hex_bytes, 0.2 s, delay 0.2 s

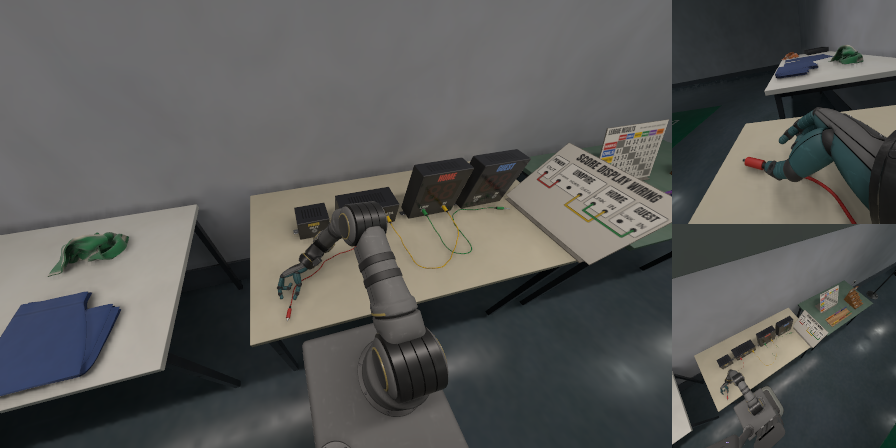R -158 720 306, -6 57 -82, -100 0 7, 18, tips 12 18 104, 13 61 106, 5 37 62. Base. Head -14 49. Camera 758, 0 76 66, 100 0 0

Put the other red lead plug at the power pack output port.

7E67F6878800800800C64800800800800800800800800800800800800800800
